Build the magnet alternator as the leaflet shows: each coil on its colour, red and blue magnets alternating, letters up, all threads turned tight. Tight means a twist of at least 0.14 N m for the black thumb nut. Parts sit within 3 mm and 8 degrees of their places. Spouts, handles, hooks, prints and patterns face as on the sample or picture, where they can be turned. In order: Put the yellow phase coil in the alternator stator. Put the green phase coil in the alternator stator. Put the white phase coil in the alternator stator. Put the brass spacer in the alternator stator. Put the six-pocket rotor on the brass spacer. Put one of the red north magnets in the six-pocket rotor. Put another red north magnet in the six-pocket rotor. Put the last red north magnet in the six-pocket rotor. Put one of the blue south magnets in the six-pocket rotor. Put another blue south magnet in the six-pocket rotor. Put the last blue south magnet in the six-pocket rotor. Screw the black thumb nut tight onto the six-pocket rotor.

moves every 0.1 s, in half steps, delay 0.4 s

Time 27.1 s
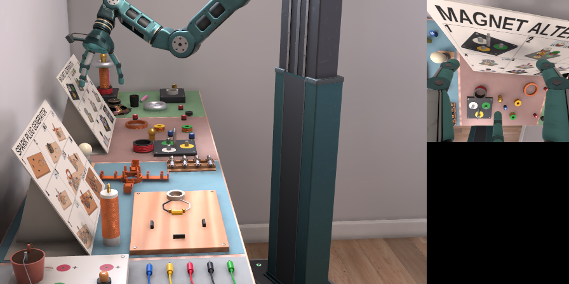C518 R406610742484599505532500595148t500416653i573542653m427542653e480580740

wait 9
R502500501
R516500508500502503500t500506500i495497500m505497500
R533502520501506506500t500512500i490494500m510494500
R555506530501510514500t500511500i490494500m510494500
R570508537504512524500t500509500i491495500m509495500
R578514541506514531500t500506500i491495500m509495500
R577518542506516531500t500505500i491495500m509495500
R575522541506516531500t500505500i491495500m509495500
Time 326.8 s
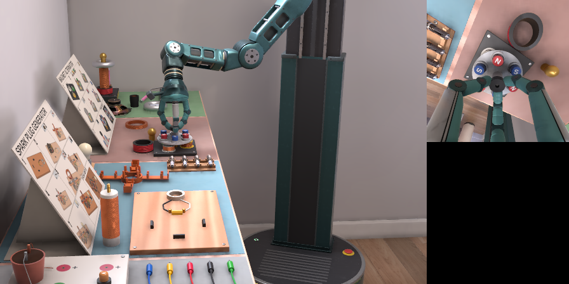C518 R472649734501600501489499599021t500478652i517510652m486508650e532595770

Ri465477471
Ri465477471m529483477
R500500500500500500500i465477471
Ri465476471
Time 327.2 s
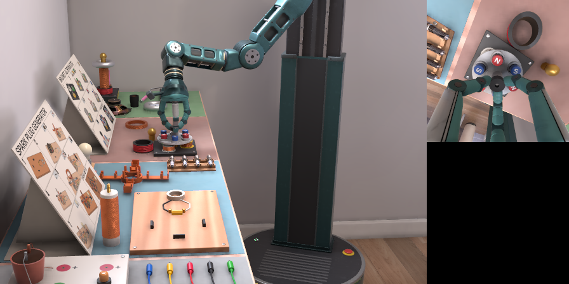C518 R472649734501600500488500599021t500478652i517510652m487508650e532595770

Ri465476470m529483477
Ri465476470
Rt501531482i466478472m527483479
R498500499500504500500t500516493i482487490m514491492
R497498497502508501500t500499500i499500500m501500500
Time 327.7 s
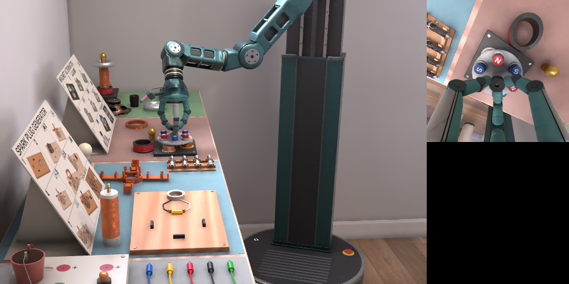C518 R472649734501600500486500599021t500478652i517510652m487508650e532595770

Ri501500500m499500500
R497498497502506501500t500499500i501501500m499501500
R497500497t500499499i501501499m499500499
Rt500498499i502501499m499501499
Rt500497500i503502500m498501499
hold
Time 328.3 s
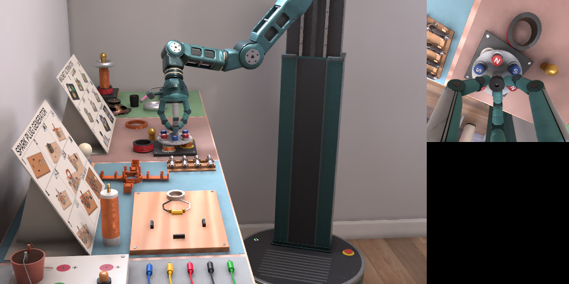C518 R472648734501600501489499599026t500475652i519511652m484509651e532595770

Rt500500501m499500499
Rt500502500
Rm501500500
hold
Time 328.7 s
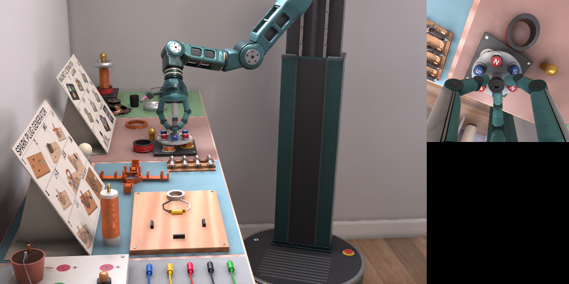C518 R471648734500600501490499600032t500472652i521512652m482511651e532595770

hold
R500482500t500498500i503502500m497502501
R503462500499500502500t500493500i507504500m491505501
R507448504494500511500
R518444510491500521500m493504501
R530450517487502528500m496502501
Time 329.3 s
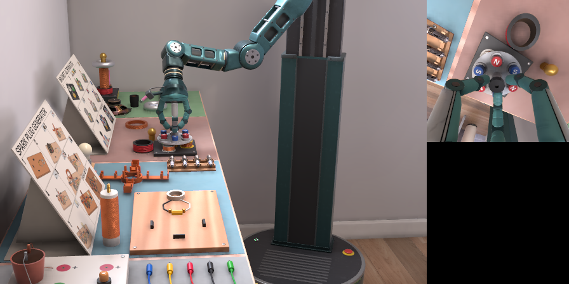C518 R471648733500600501490499600031t500474652i522513652m482511651e532595770

R540460520485502531500t500499500
R546474523484500536500
R548482524484500536500
R549490525485502534500
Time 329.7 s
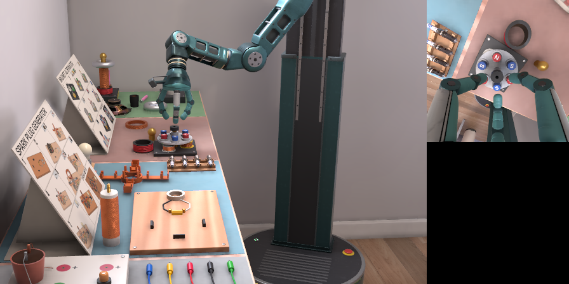C518 R473637734490599496490503599047t500467652i528516652m473516652e540602773

R549494525485502531500
R545496524488500524500
R539498522493500515500
R522500511
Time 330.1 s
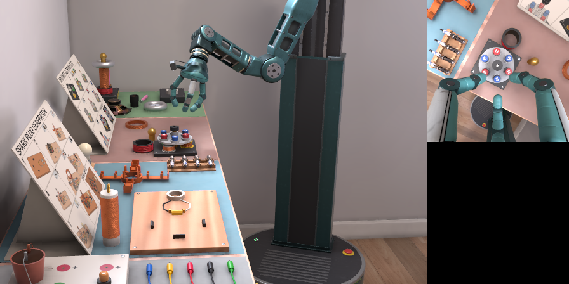C518 R482632739465592484489513599049t500467652i529517652m472516652e560612780

R507502504
hold
hold
hold
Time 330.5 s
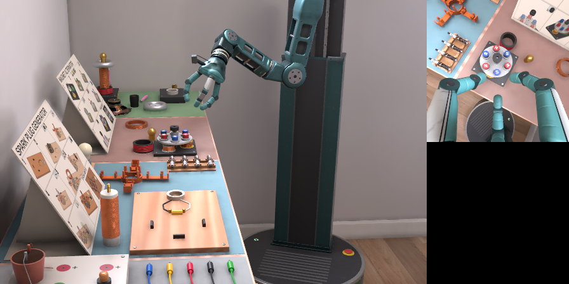C518 R491631744451585478487518598049t500467652i529517652m472516652e574615785

hold
hold
hold
hold
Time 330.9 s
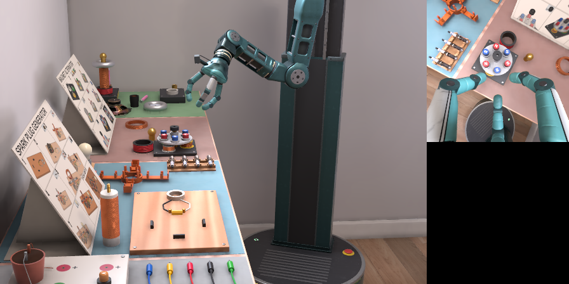C518 R491631744452585478487518598049t500467652i529517652m472516652e574615785

hold
hold
hold
hold
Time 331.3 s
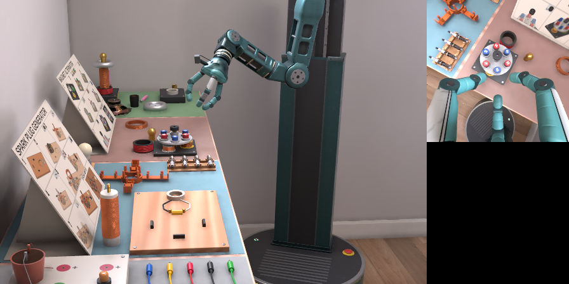C518 R491631744452585478488518598049t500467652i529517652m472516652e574615784

hold
hold
hold
hold
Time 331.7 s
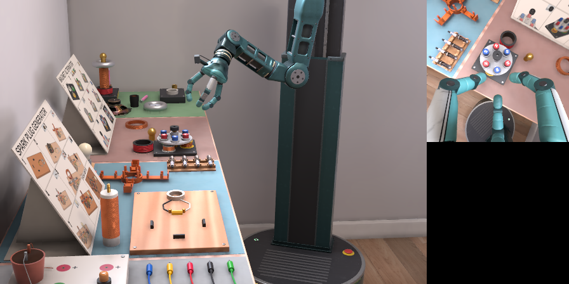C518 R491631744452585478488518598049t500467652i529517652m472516652e574615784

hold
hold
hold
hold
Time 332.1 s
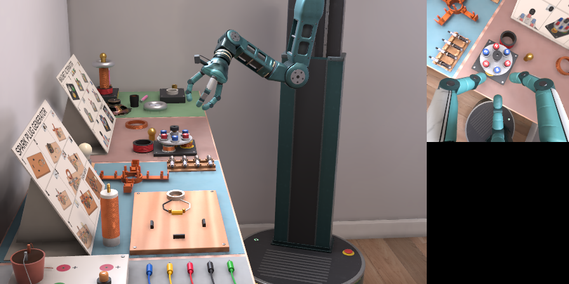C518 R491631744452585478488518598049t500467652i529517652m472516652e574615784

done
